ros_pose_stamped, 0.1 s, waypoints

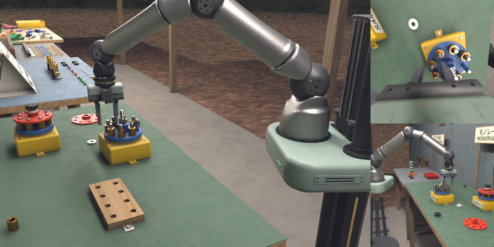R 662 -99 125, 0 0 -100, -97 -26 0, 42. Base. Camera 434 1013 527, -3 -94 -35, -100 3 0
pose: {position: {x: 0.6620, y: -0.0994, z: 0.1248}, orientation: {x: -0.793, y: 0.610, z: -0.002, w: 0.001}}
gripper: {position: 0.0422}
base: {forward: 0.0000, left: 0.0000, turn_left: 0.000}

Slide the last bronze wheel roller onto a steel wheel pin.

pose: {position: {x: 0.6733, y: -0.0735, z: 0.1478}, orientation: {x: -0.826, y: 0.564, z: -0.022, w: 0.004}}
gripper: {position: 0.0440}
base: {forward: -0.0001, left: 0.0003, turn_left: 0.000}
